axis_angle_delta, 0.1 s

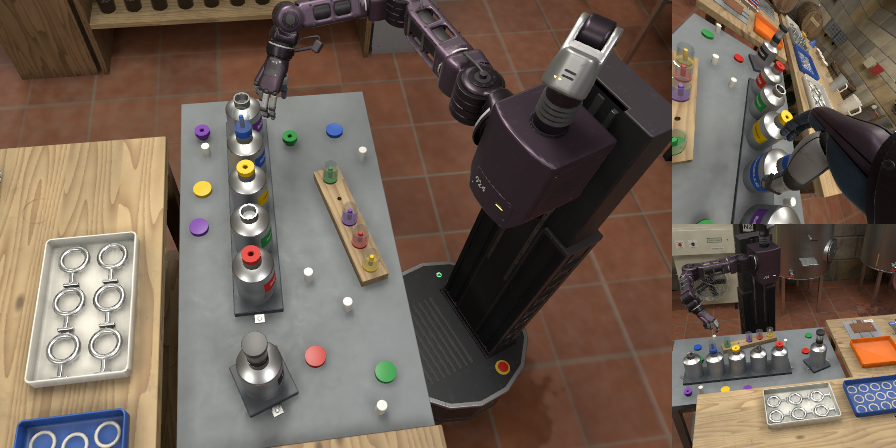R 367 -485 259, 0 0 -100, 78 63 0, 57, tips 13 4 104, 19 74 105, 5 74 105, -8 34 55, -18 33 49. Base. Camera 715 400 1250, -27 -45 -85, -88 47 4

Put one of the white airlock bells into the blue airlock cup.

position: -5.0 1.5 -1.8; rotation: 0.84 0.53 0.15 0.5; thumb: 0.0 0.0 0.0; index: 0.0 0.0 0.0; middle: -0.1 0.0 0.0; ring: 0.0 0.0 0.0; little: 0.0 0.0 0.0
base: 0.0 0.0 0.0
